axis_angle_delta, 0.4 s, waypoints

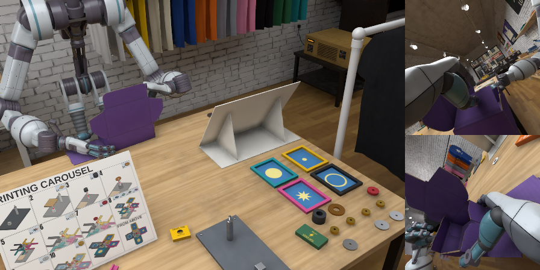R 626 -106 43, -6 100 -1, 98 6 -20, 119, tips 20 -24 144, 30 144 143, 8 148 141. L 607 68 141, 10 -79 -61, -8 60 -79, 31, tips 21 -32 153, 30 -83 154, 6 -83 155. Base. Camera 2092 -443 907, -74 42 -52, 52 85 -4

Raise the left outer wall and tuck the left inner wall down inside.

right position: 0.0 0.2 -0.6; rotation: 1.00 -0.08 0.06 4.0; thumb: 0.2 0.1 0.1; index: 0.0 -0.3 0.1; middle: -0.3 0.0 0.1
left position: 0.8 1.1 -1.6; rotation: 0.93 0.07 -0.36 13.7; gripper: 3.8; thumb: 0.0 0.5 0.0; index: 0.0 -0.2 0.0; middle: 0.0 -0.1 0.0
base: 0.0 0.0 0.0
